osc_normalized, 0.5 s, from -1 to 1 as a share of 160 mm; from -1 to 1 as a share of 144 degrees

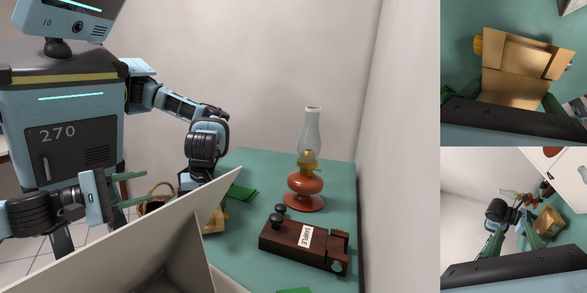R 504 19 1018, 28 96 2, 47 -12 -87, 44. L 510 179 874, -10 5 -99, -58 -82 1, 101. Base. Camera 983 -201 1283, -68 65 -33, 70 72 -1

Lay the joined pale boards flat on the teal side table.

[0.000, 0.000, 0.000, 0.000, 0.000, 0.000, 0.19, 0.002, -0.001, -0.041, 0.000, 0.000, 0.000, -0.66, 0.000, 0.000, 0.000]
